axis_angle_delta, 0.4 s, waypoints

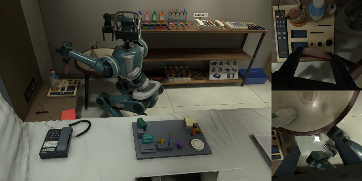R 361 -169 813, 1 0 -100, -67 -74 -1, 72. L 569 199 630, 22 11 -97, 44 -90 -1, 59. Base. Camera -832 1229 1547, 43 -69 -59, -84 -55 4

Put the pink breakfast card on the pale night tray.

right position: 0.0 0.0 0.0
left position: 9.5 1.5 -9.3; rotation: 0.01 0.00 1.00 12.5; gripper: 5.7
base: 0.0 0.0 0.0
